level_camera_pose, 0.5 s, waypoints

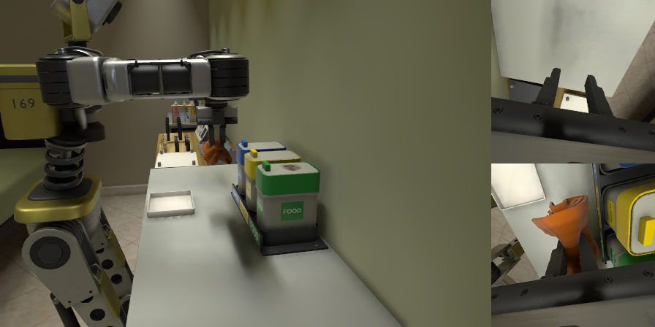R -81 234 983, 0 100 0, 98 0 21, 17. L -164 205 1378, 0 100 0, -98 0 -21, 38. Base. Camera 457, 0 27 96, 100 0 0
R480558496500600500598500521017 L459551594500600500402500479038 B500500500

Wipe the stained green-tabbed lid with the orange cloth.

R505548481500600500598500521009
